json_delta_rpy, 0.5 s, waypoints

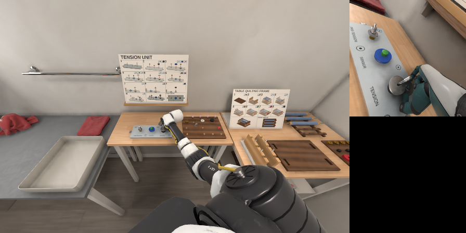R 592 -375 808, 1 0 -100, 100 -5 0, 22, tips 16 20 107, 17 72 107, 6 44 67, -10 40 60, -21 40 54. Base. Head -37 41. Camera 69 -54 1483, 59 -45 -67, -60 -80 1

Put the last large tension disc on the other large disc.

{"arm": {"position": {"x": 1.0, "y": 0.7, "z": 37.6}, "rotation": {"roll": 0.1, "pitch": 0.2, "yaw": -1.0}, "grip": 0.08, "thumb": {"thumb_x": 0.0, "thumb_y": 1.9, "thumb_z": -0.9}, "index": {"index_x": 0.3, "index_y": -5.0, "index_z": -1.1}, "middle": {"middle_x": 0.0, "middle_y": 1.0, "middle_z": -2.1}, "ring": {"ring_x": -0.1, "ring_y": 1.0, "ring_z": -0.7}, "little": {"little_x": -0.1, "little_y": 1.2, "little_z": -1.6}}, "base": {"forward": 0.1, "left": -0.2, "turn_left": 0.0}}
